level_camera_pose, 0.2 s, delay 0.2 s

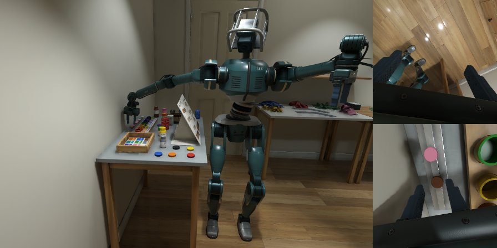R -417 464 1521, -12 98 13, 99 13 -2, 38. L 590 139 781, 1 100 0, -76 0 -65, 110. Base. Camera 1299, 1 29 96, 100 -2 0
R396616630488598513599513498038 L647535445501600500424500435110 B500500500

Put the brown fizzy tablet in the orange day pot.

R396623631487598513599513498038
